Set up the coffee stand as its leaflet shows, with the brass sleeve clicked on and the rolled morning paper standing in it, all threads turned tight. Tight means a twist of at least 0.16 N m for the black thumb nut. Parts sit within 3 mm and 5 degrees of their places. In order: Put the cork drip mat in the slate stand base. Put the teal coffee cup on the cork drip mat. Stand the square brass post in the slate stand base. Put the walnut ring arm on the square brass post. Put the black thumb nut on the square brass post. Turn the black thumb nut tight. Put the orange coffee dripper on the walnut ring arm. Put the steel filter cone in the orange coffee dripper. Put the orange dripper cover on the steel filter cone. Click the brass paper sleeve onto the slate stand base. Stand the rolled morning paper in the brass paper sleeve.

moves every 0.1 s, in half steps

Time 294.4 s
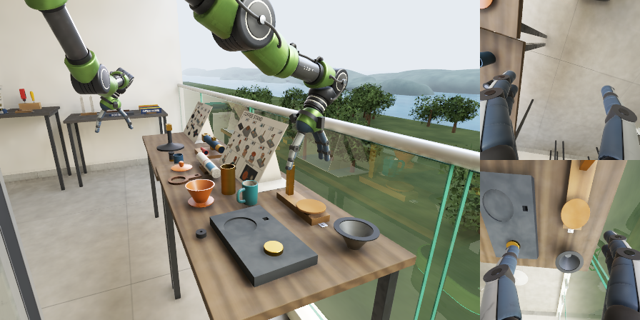C518 R547566447500600499582500557126t500425646i512574647m488574647e499479405 L347566577500600500418500443126t500575645i512426647m488426647e368508501

R496496494 L500498496
B504504502
B513512506
B524522510
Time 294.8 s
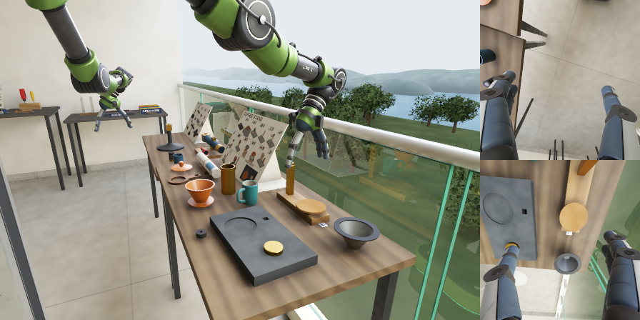C518 R547565452500600500582500558126t500425646i512574647m488574647e499479409 L345565580500600500418500442126t500575645i512426647m488426647e368508504

B529527512
B527525511
R498502506 B517516507
hold
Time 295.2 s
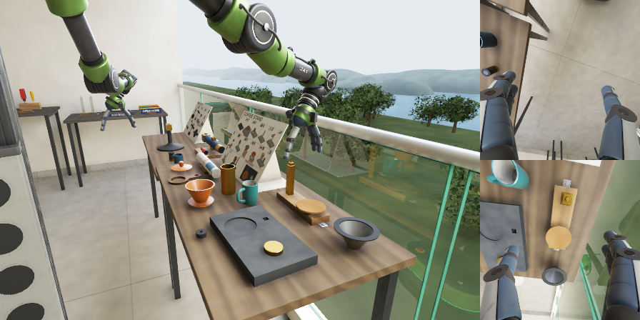C518 R548567474500600498580502560126t500425646i512574647m488574647e502479426 L344568596500600498420499440126t500575645i512426647m488426647e367508518

L494482474
hold
hold
hold
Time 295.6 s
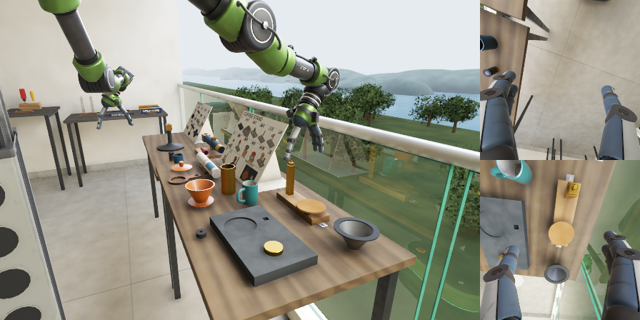C518 R548565467500600500580500560126t500425646i512574647m488574647e502479425 L343564590500600500420500440126t500575645i512426647m488426647e367509516

hold
hold
hold
hold
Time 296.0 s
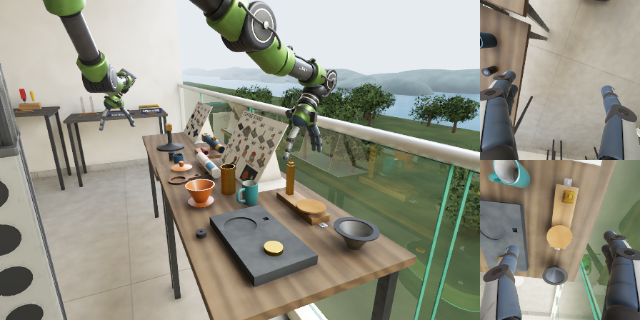C518 R548566471500600499580501560126t500425646i512574647m488574647e502478426 L343567594500600499420499440126t500575645i512426647m488426647e367508517

hold
hold
hold
hold
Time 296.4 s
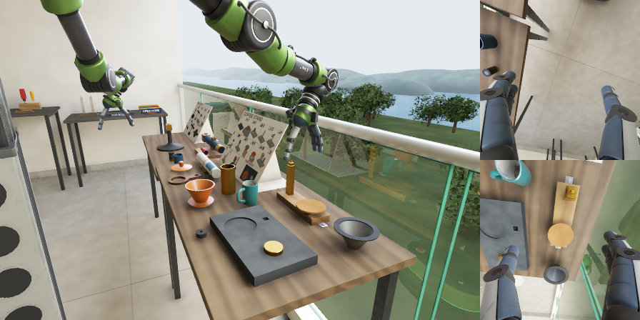C518 R548565469500600500580500560126t500425646i512574647m488574647e502479426 L343566592500600500420500440126t500575645i512426647m488426647e367508517

hold
R501510492502492498500t500505500i500495500m500495500 L510512499500498500500t500492500i500509500m500509500
R507520483505482494500 L522524496502496500500t500488500i500512500m500512500
R512532477509470491500t500504500i500496500m500496500 L538542495504492500500t500489500i500511500m500511500
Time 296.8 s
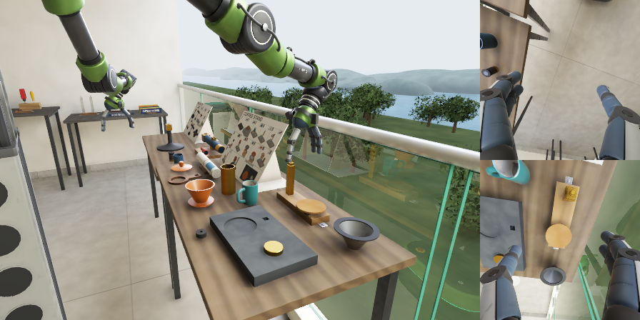C518 R549568469501600501577498564122t500430646i512569647m488569647e502480426 L345569593500600500421500439113t500566646i512436647m488436647e368508517

R516536473509460489500t500504500i500496500m500496500 L552558496504486500500t500489500i500511500m500511500
R518536472507446487500i500498500m500498500 L572572494504478498500t500489500i500511500m500511500
R520536470505434488500t500512503i500491502m500491502 L590582491504470498500t500489500i500511500m500511500
R518530472501426490500t500502500i500499500m500499500 L605586483504462498500t500489500i500511500m500511500
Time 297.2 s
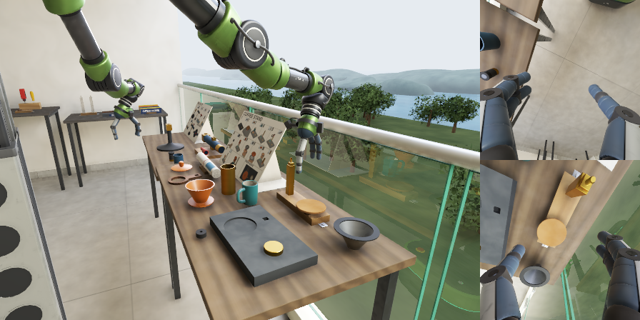C518 R552574466506600506555491583109t500437647i512563648m488563648e497489422 L356580592501600502428502430087t500553646i512449647m488449647e371507518

R514526473497422492500t500510501i500492501m500492501 L614582475504456498500t500489500i500511500m500511500
R510522475493420493500t500495498i500503499m500503499 L616572468504452498500t500489500i500511500m500511500
R508520477494420495500t500503500i500497500m500497500 L615564462502450498500t500489500i500511500m500511500
R504518480492420495500t500494499i500504499m500504499 L611554459502448498500t500497500i500503500m500503500
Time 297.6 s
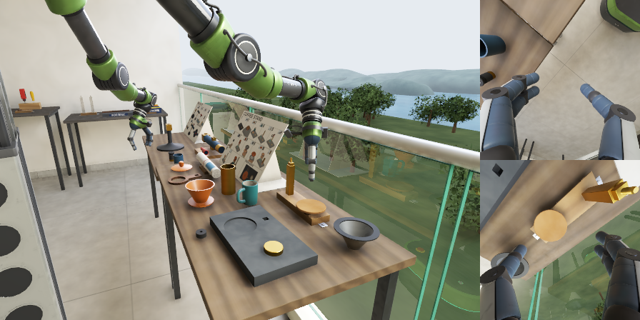C518 R554577462506600507515492599106t500438647i512561648m488561648e493495419 L374592588500600504448503414061t500540646i512462647m488462647e377506520

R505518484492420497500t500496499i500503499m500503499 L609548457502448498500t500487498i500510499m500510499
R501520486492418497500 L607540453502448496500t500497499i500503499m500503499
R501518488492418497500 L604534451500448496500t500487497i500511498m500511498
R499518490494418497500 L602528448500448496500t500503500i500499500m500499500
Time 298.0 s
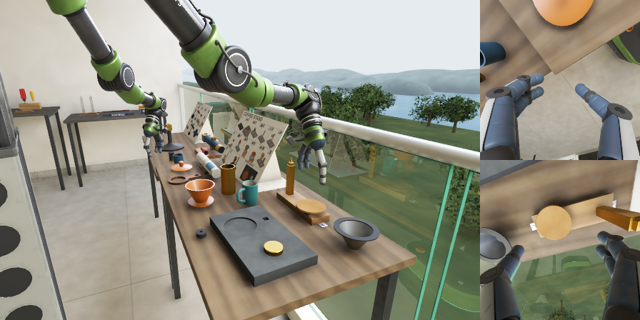C518 R555581461505600505471497596114t500434646i512565647m488565647e487501416 L391599582500600504474504403044t500530644i512469646m488469646e383507518

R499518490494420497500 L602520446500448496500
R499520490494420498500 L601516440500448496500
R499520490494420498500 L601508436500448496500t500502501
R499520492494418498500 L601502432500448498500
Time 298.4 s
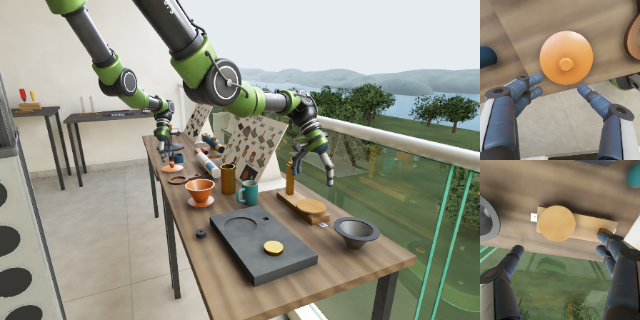C518 R555584460503600504433500575114t500434646i512565647m488565647e482508412 L407602573500600505502505400053t500536645i512466646m488466646e387511512

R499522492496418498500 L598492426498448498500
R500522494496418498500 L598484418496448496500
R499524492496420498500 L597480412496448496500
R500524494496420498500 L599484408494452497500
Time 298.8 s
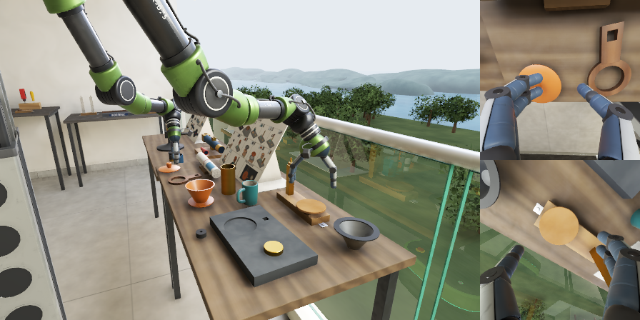C518 R555588459502600502408501539114t500434646i512565647m488565647e477513406 L423600561499600503530503405053t500536646i512466646m488466646e389518500

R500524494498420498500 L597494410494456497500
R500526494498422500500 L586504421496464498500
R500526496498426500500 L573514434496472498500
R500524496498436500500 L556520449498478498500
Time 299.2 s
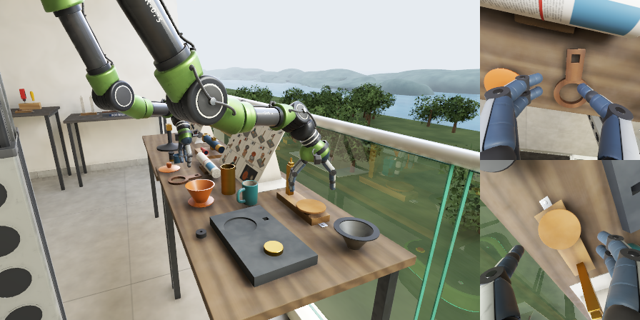C518 R555592459501600501400501498114t500434646i512565647m488565647e474516402 L436601549499600501548501412053t500536646i512466646m488466646e390521491

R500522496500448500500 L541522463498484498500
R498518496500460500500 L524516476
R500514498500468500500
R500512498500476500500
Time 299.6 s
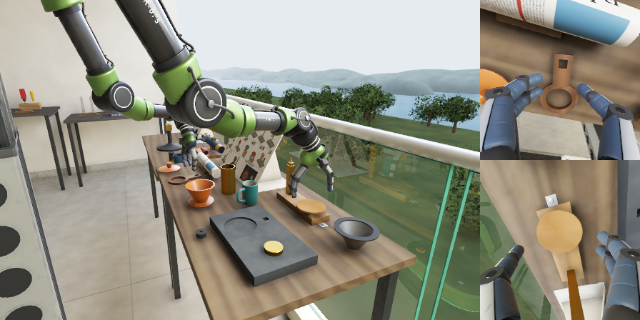C518 R555595459500600500403500475114t500434646i512565647m488565647e474517400 L441603546500600500553500415053t500536646i512466646m488466646e391522489

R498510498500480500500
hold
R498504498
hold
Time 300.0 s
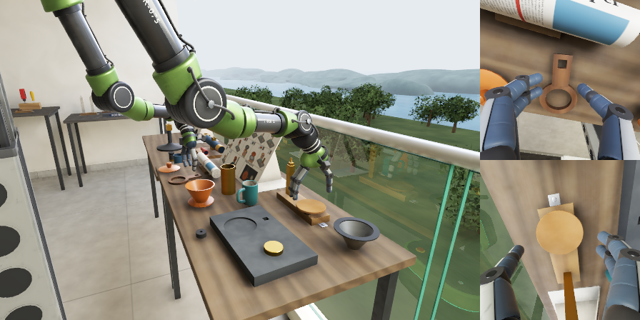C518 R555596459500600500405500469114t500434646i512565647m488565647e474517399 L441603546500600500553500415053t500536646i512466646m488466646e391522488

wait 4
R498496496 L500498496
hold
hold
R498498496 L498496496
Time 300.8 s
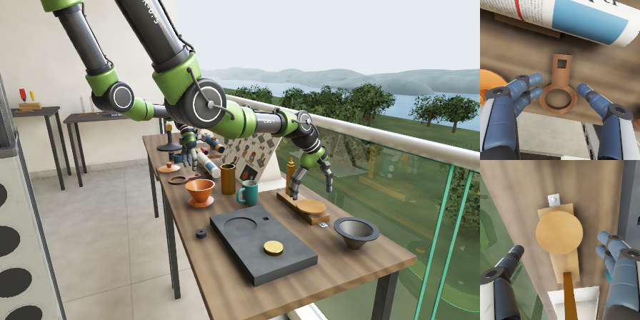C518 R554596459500600500405500469114t500434646i512565647m488565647e474517399 L441603545500600500553500415053t500536646i512466646m488466646e391522488

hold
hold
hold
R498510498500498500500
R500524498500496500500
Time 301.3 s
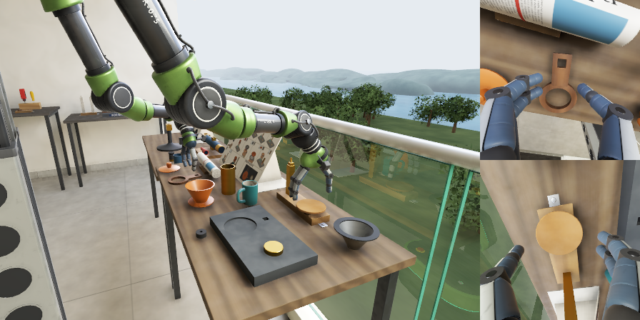C518 R554597458500600500405500468114t500434646i512565647m488565647e474517399 L441603545500600500553500415053t500536646i512466646m488466646e390522488

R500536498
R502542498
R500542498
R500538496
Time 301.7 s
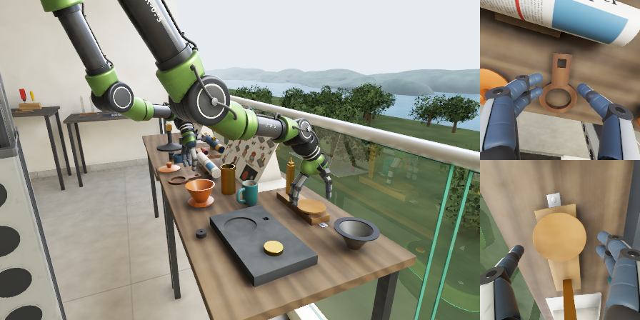C518 R555603458500600500406500467114t500434646i512565647m488565647e476516400 L441603545500600500553500415053t500536646i512466646m488466646e390522488

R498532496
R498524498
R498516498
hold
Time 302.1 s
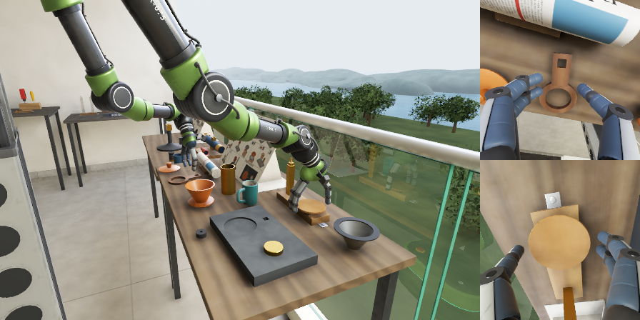C518 R555607458500600500406500467114t500434646i512565647m488565647e478514402 L441603545500600500553500415053t500536646i512466646m488466646e390522488

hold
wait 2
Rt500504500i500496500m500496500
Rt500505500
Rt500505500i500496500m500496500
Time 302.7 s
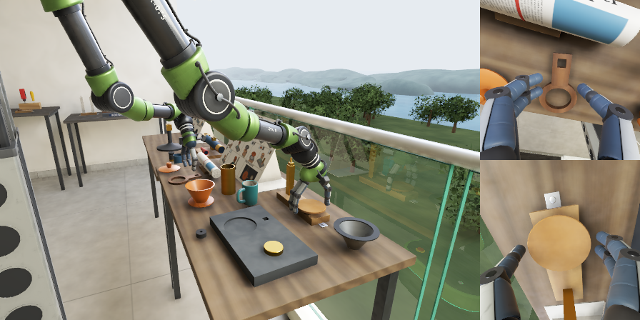C518 R555608458500600500406500467108t500437646i512562647m488562647e478514402 L441603545500600500553500415053t500536646i512466646m488466646e390522488

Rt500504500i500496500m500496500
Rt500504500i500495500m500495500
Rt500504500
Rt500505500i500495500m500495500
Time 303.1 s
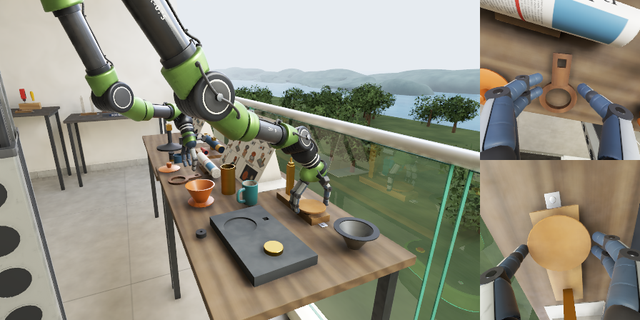C518 R555608458500600500406500467097t500443646i512557647m488557647e478514402 L441603545500600500553500415053t500536646i512466646m488466646e390522488

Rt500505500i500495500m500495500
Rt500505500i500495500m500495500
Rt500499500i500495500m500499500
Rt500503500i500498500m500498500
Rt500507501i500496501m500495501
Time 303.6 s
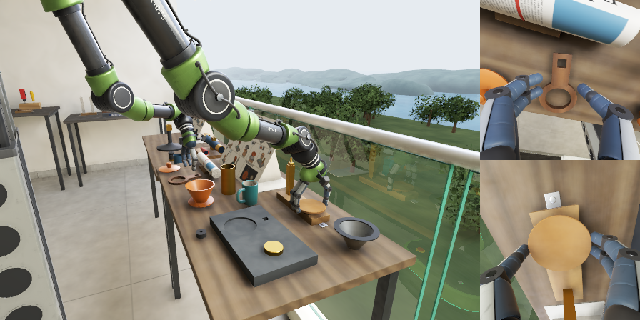C518 R555608458500600500406500467091t500445645i512553646m488554647e478514402 L441603545500600500553500415053t500536646i512466646m488466646e390522488

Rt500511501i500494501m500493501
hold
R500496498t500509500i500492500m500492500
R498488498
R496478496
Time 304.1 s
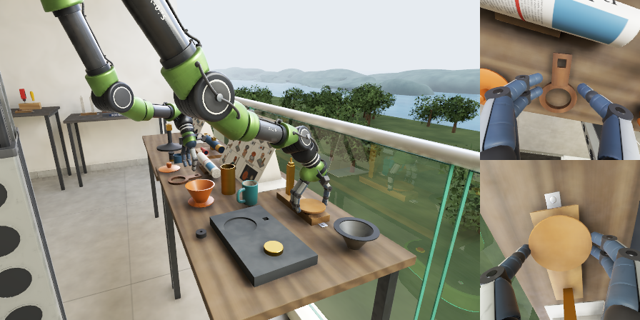C518 R555607458500600500406500467090t500446645i512553647m488553647e478514402 L441603545500600500553500415053t500536646i512466646m488466646e390522488

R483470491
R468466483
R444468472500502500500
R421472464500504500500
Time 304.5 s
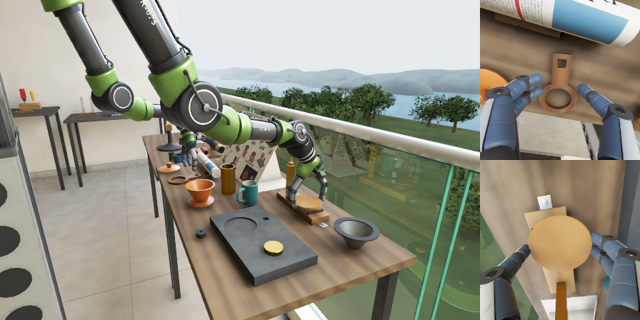C518 R549603456500600500405500468090t500446645i512553647m488553647e472518397 L441603545500600500553500415053t500536646i512466646m488466646e390522488

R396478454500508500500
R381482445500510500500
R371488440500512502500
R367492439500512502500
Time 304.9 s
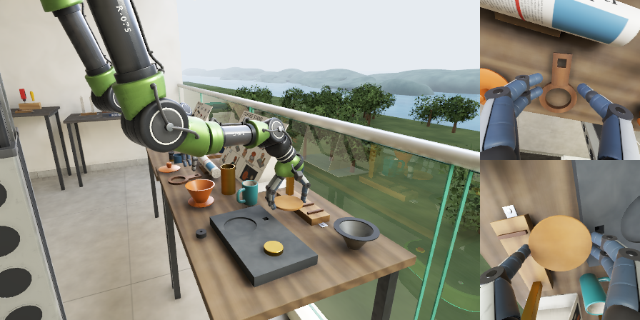C518 R531600448500600500404500472090t500446645i512553647m488553647e456526385 L440603545500600500553500415053t500536646i512466646m488466646e390522488

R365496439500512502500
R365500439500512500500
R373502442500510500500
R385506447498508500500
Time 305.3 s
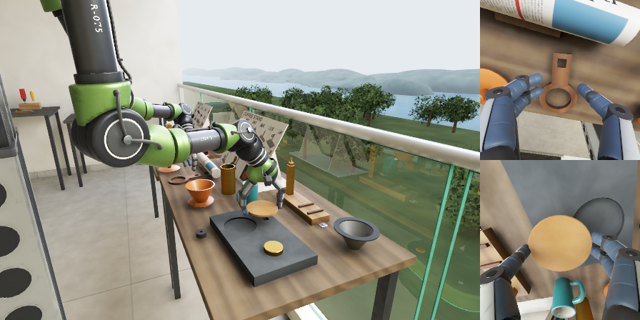C518 R511600439501600500402501478090t500446645i512553647m488553647e440528371 L440603545500600500553500415053t500536646i512466646m488466646e391522488

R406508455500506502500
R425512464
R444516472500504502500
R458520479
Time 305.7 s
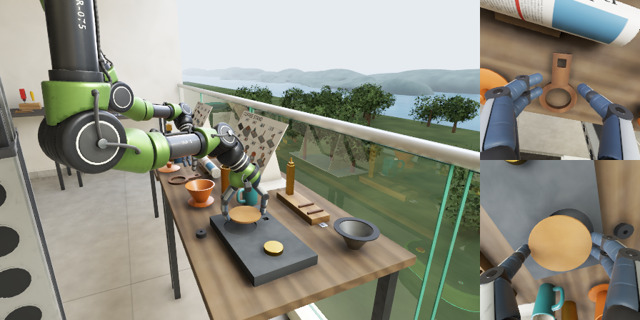C518 R499602434500600500402500481090t500446645i512553647m488553647e434527361 L441603545500600500553500415053t500536646i512466646m488466646e391522488

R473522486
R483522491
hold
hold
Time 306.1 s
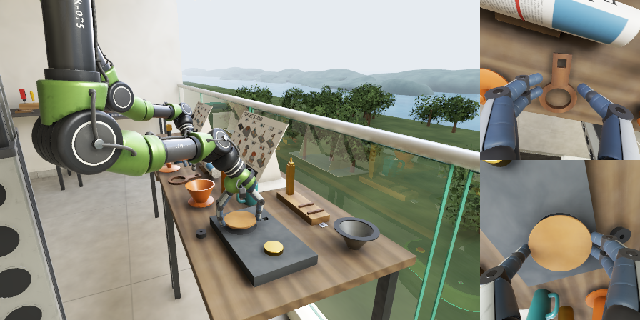C518 R497605432500600500402500481090t500446645i512553647m488553647e433527360 L441603545500600500553500415053t500536646i512466646m488466646e391522488

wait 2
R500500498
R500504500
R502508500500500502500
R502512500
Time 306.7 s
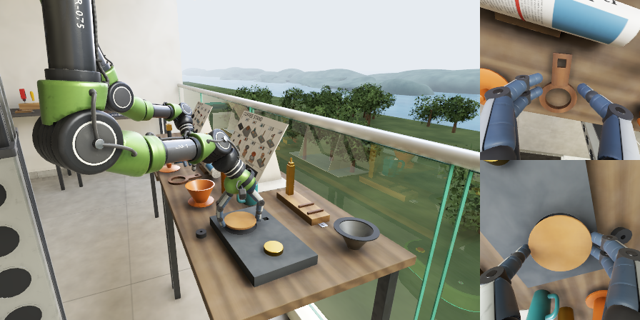C518 R497606433500600500402500481090t500446645i512553647m488553647e433527360 L441603545500600500553500415053t500536646i512466646m488466646e391522488

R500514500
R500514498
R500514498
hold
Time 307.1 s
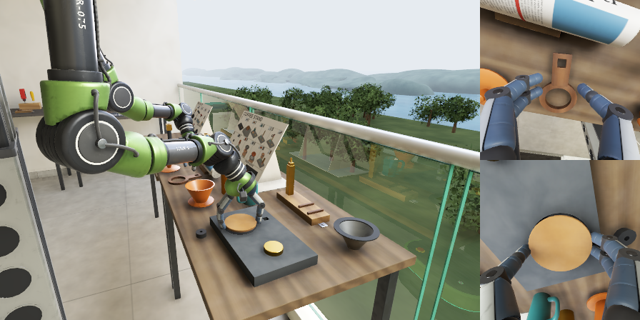C518 R497608433499600500402499481089t500447645i512553646m488553646e433527361 L441603545500600500553500415053t500536646i512466646m488466646e391522488

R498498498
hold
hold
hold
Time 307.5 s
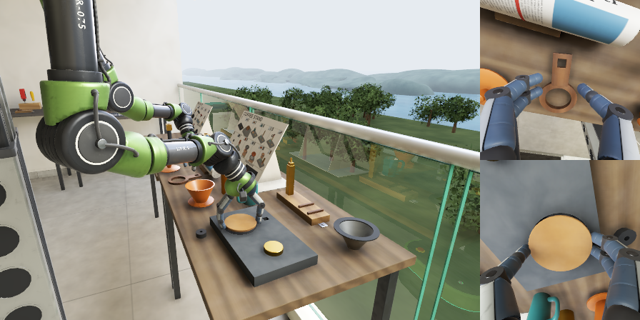C518 R497608433499600500402499481090t500447645i512553646m488553646e433527361 L441603545500600500553500415053t500536646i512466646m488466646e391522488

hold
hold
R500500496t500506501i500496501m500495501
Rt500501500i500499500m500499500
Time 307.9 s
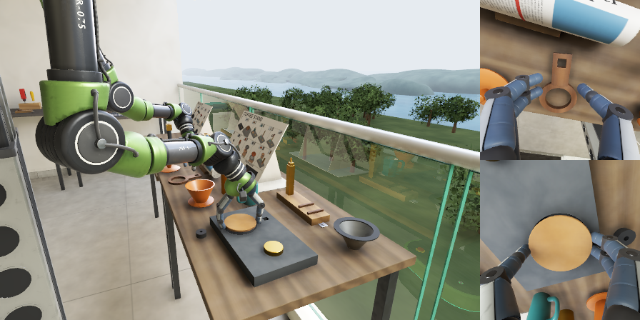C518 R497608433499600500402499481090t500446645i512553647m488554647e433527361 L440603545500600500553500415053t500536646i512466646m488466646e391522488

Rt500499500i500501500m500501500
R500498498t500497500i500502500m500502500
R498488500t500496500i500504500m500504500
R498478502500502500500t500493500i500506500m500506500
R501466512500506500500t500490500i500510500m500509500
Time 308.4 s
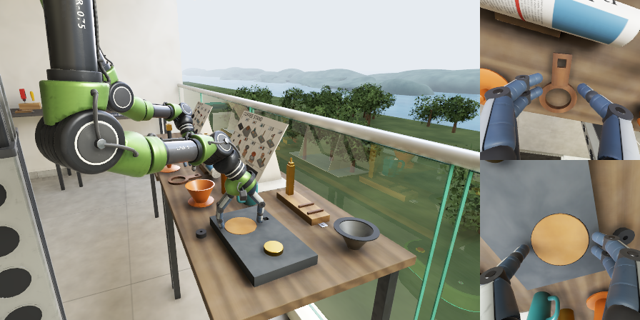C518 R497607433499600500402499482099t500441645i512557647m488558647e433527360 L441603545500600500553500415053t500536646i512466646m488466646e391522488

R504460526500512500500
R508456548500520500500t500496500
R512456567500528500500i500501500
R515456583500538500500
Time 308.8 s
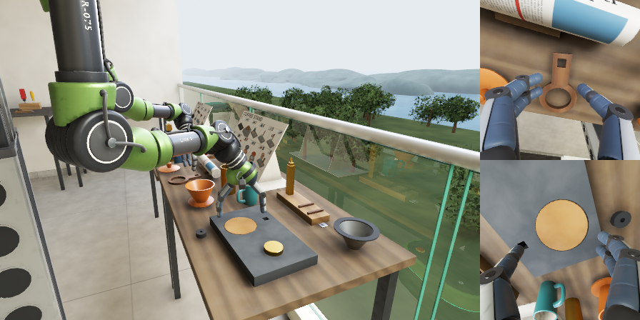C518 R498600439499600500400499490114t500434645i512565647m488565647e436528365 L440603545500600500553500415053t500536646i512466646m488466646e391522488

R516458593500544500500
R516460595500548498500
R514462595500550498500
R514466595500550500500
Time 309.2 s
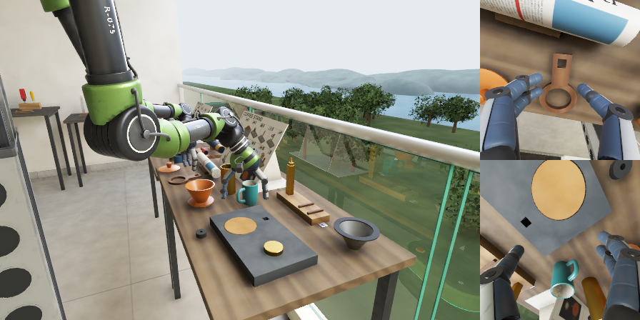C518 R501594454500600500401500515114t500434645i512565647m488565647e444528379 L441603545500600500553500415053t500536646i512466646m488466646e391522488

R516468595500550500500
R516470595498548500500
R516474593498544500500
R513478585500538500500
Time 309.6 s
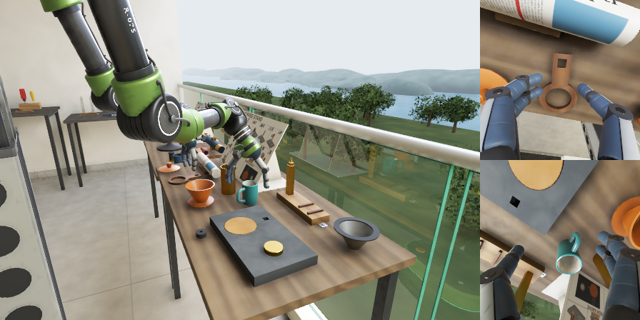C518 R503590469500600500408500540114t500434645i512565647m488565647e452523397 L441603545500600500553500415053t500536646i512466646m488466646e390522488

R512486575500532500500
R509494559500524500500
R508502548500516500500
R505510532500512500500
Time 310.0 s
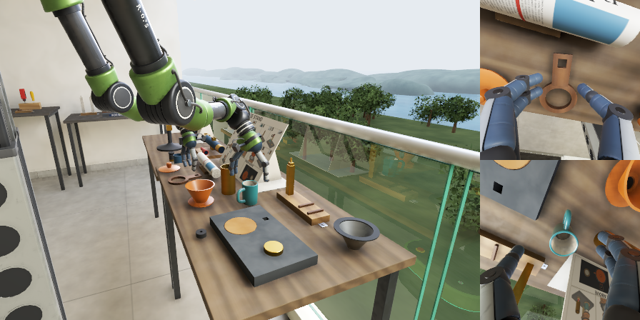C518 R505589480500600500416500554114t500434645i512565647m488565647e457518410 L440603545500600500553500415053t500536646i512466646m488466646e390522488

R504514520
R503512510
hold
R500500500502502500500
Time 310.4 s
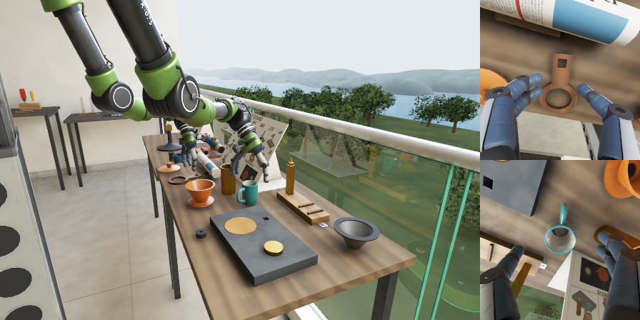C518 R505591483500600499417500556114t500434645i512565647m488565647e458515415 L440603545500600500553500415053t500536646i512466646m488466646e390522488

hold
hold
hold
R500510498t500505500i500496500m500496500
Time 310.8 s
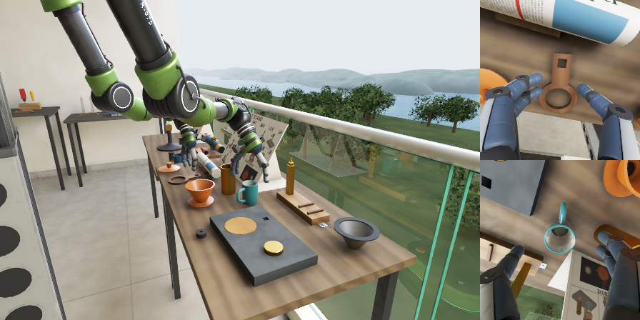C518 R505591483500600500418500557113t500434645i512565647m488564647e458515414 L440603545500600500553500415053t500536646i512466646m488466646e390522488

R500522498t500512500i500488500m500488500
R500534500t500512500i500488500m500488500
R500540498t500512500i500488500m500488500
R500540498t500502500i500499500m500499500
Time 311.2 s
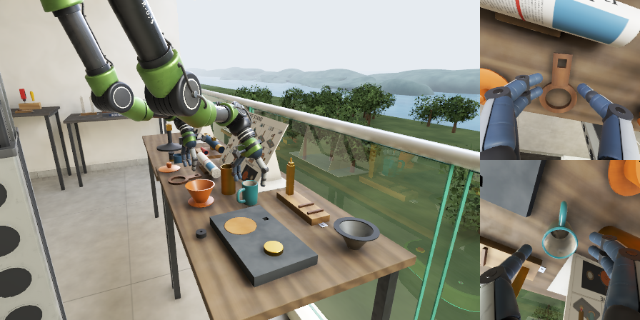C518 R505596483500600500418500557086t500448645i512551647m488551647e459514416 L440603545500600500553500415053t500536646i512466646m488466646e390522488

R500536496t500506500i500496500m500496500
R500528498t500501500i500499500m500499500
R500522496t500504500i500497500m500497500
R500514498i500497500m500497500
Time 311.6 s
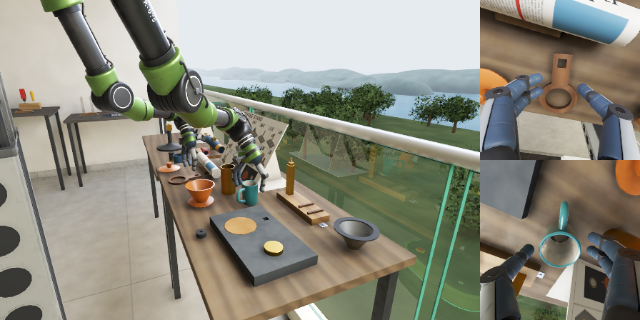C518 R505601483500600500418500557081t500451645i512550647m488549647e460513418 L440603545500600500553500415053t500536646i512466646m488466646e390522488

Rt500503500i500498500m500498500
Rt500507500i500495500m500495500
Rt500502500i500499500m500499500
Rt500499500i500499500m500499500
Rt500497500
Rt500505500i500496500m500496500
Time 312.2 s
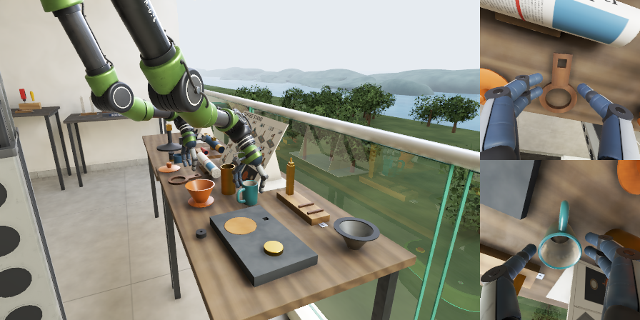C518 R505602483500600500418500557076t500454645i512546647m488546647e460512419 L440603545500600500553500415053t500536646i512466646m488466646e390522488

Rt500505500i500495500m500495500
Rt500505500i500495500m500495500
Rt500505500i500495500m500495500
Rt500505500i500495500m500495500
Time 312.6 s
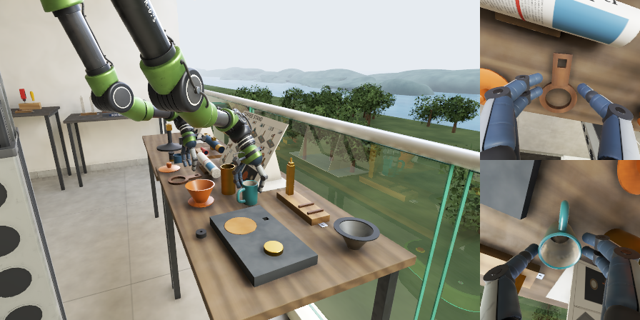C518 R505602483500600500418500557064t500460646i512541647m488541647e460512419 L440603545500600500553500415053t500536646i512466646m488466646e390522488

Rt500505500i500495500m500495500
Rt500505500i500495500m500495500
Rt500501500i500495500m500495500
Rt500499500i500495500m500495500
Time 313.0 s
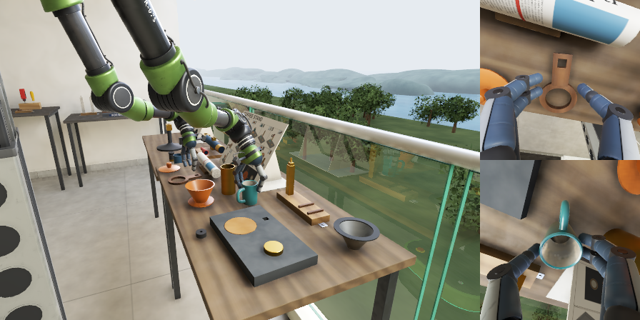C518 R505602483500600500418500557054t500464646i512536647m488535647e460512419 L440603545500600500553500415053t500536646i512466646m488466646e390522488

Ri500495500m500495500
Rt500501500i500499500m500499500
Rt500508499i500497499m500497499
Rt500515497i500492498m500492498
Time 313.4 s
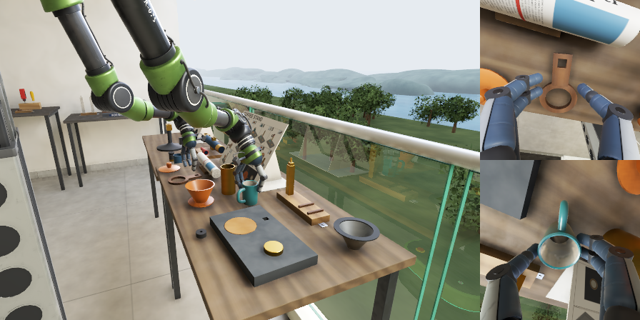C518 R505602483500600500418500557053t500463646i512533647m488533647e460512419 L440603545500600500553500415053t500536646i512466646m488466646e390522488

Rt500519495i500488497m500488497
R500496496t500517496
R500486496i500486497m500486497
R500474496500498500500
